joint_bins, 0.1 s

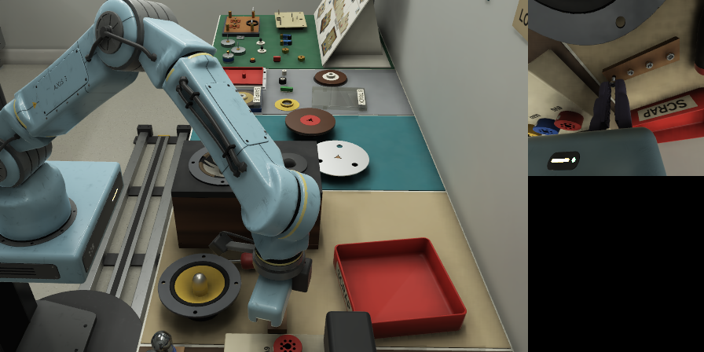R joints 13 46 -32 80 5 72 -56, 569 -312 39, 0 -1 -100, 23 97 -1, 8. Torso joints 381. Base. Camera 570 -805 641, -3 80 -60, 100 4 -1

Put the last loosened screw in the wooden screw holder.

128 128 128 128 128 127 128 21 128 128 128 128
